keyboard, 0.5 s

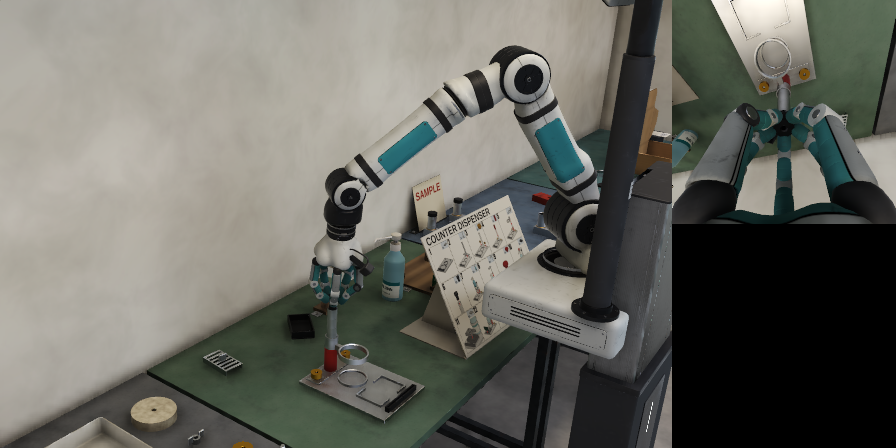R 18 746 1462, -6 99 9, -94 -9 32, 19, tips 0 -17 146, 17 -5 146, 10 14 146, -10 15 147, -17 -5 146. Base. Camera 943, 1 37 93, 100 -3 0

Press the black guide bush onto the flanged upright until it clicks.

> a2 f4 w3 k5 l4 x15
